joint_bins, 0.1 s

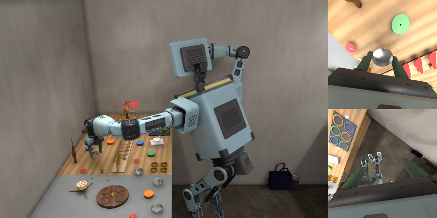R joints 24 137 37 117 144 -89 44, 342 -265 1187, 0 0 -100, 0 -100 0, 110. L joints 125 85 -104 78 92 -84 -8, 422 653 879, 0 1 -100, 0 -100 -1, 55. Torso joints 391. Base. Camera -978 1347 1779, 68 -63 -38, -69 -73 -3

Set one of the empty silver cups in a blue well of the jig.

128 128 128 128 128 128 128 255 131 130 134 143 127 119 141 123 128 128 128 128
